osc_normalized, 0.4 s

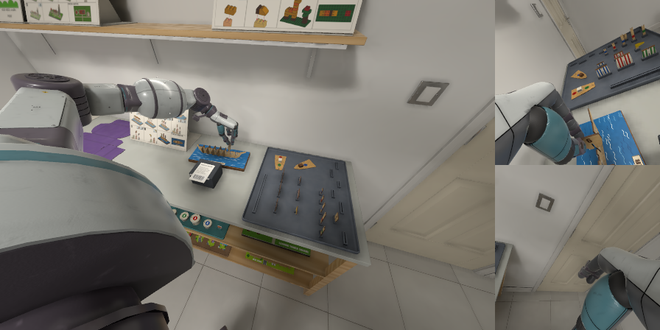R 648 -246 496, 0 0 -100, 100 0 0, 119, tips 21 -14 152, 30 130 154, 6 130 155. L 592 651 118, 4 -7 -100, -73 68 -8, 0, tips 21 -47 153, 25 -66 155, 9 -55 81. Base. Head 48 44. Camera 174 60 640, 49 53 -69, 74 -68 0

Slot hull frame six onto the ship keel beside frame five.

[0.000, 0.000, 0.000, 0.000, 0.000, 0.000, -1.00, 0.000, 0.000, 0.000, 0.000, 0.000, 0.000, 0.000, 0.000, 0.000, -0.001, 0.011, -0.022, -0.059, -0.014, -0.014, 1.00, 0.000, 0.000, 0.000, 0.000, 0.000, 0.000, 0.000, 0.000, 0.000, 0.000, 0.000, 0.000, 0.000, 0.000]
